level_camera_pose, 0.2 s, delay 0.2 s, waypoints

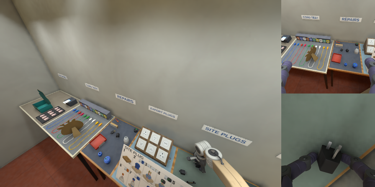R 412 788 288, 21 98 1, -5 0 100, 39, tips 0 -27 146, 0 29 147. L -557 251 105, 24 50 83, 96 0 -28, 126, tips 0 75 146, 0 -74 147. Base. Camera 805, 0 54 84, 100 0 0
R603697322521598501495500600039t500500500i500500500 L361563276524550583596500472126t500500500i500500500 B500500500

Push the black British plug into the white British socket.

R603697322521598501494500600018t500535483i500452474 L361563276524550583596501472126 B501500500
